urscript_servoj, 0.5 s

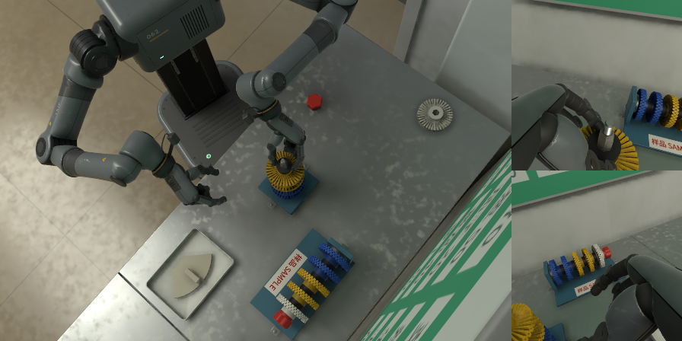R joints 18 58 1 122 -120 72 -103, 535 -153 234, 21 67 -71, 91 -39 -9, 37, tips 17 9 124, 27 82 125, 6 44 74, -13 40 66. L joints 58 50 -44 116 -145 91 -57, 576 32 200, 41 -49 -77, -70 -71 8, 23, tips 18 -17 124, 26 -69 125, 6 -45 64, -14 -43 56. Torso joints 582. Base. Camera 978 -137 1534, -31 7 -95, 55 82 -12
servoj([0.3139, 1.0073, 0.0110, 2.1371, -2.0946, 1.2497, -1.8017]) # right
rq_move(156) # right
set_thumb([0.017, 0.009, 0.124]) # right
set_index([0.027, 0.082, 0.125]) # right
set_middle([0.006, 0.044, 0.074]) # right
set_ring([-0.013, 0.040, 0.066]) # right
servoj([1.0164, 0.8657, -0.7646, 2.0272, -2.5231, 1.5807, -0.9888]) # left
rq_move(193) # left
set_thumb([0.018, -0.017, 0.124]) # left
set_index([0.026, -0.069, 0.125]) # left
set_middle([0.006, -0.045, 0.064]) # left
set_ring([-0.014, -0.043, 0.056]) # left
set_torso([0.582])
set_base([0.000, 0.000, 0.0000])

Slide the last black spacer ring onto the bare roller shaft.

servoj([0.3149, 1.0068, 0.0098, 2.1355, -2.0948, 1.2495, -1.8023]) # right
set_index([0.027, 0.083, 0.125]) # right
set_middle([0.006, 0.044, 0.075]) # right
set_ring([-0.013, 0.041, 0.066]) # right
servoj([1.0132, 0.8640, -0.7700, 2.0279, -2.5282, 1.5788, -0.9851]) # left
set_thumb([0.017, -0.017, 0.123]) # left
set_index([0.026, -0.070, 0.125]) # left
set_ring([-0.013, -0.042, 0.057]) # left
